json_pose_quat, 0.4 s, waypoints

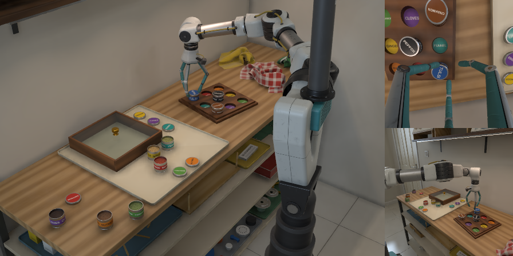R 642 -519 72, -1 1 -100, 79 61 0, 57, tips 0 -34 198, 32 17 199, -30 17 199. Base. Camera -211 1107 1047, 39 -75 -54, -89 -46 0
{"arm": {"position": [0.642, -0.519, 0.072], "rotation": [0.006, -0.442, -0.897, -0.003], "gripper": 0.057, "thumb": [0.000, -0.034, 0.198], "index": [0.032, 0.017, 0.199], "middle": [-0.030, 0.017, 0.199]}, "base": [0.000, 0.000, 0.000]}

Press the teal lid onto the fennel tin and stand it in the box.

{"arm": {"position": [0.636, -0.405, 0.077], "rotation": [0.004, -0.481, -0.877, -0.001], "gripper": 0.069, "thumb": [0.000, -0.040, 0.199], "index": [0.036, 0.020, 0.200], "middle": [-0.036, 0.020, 0.199]}}
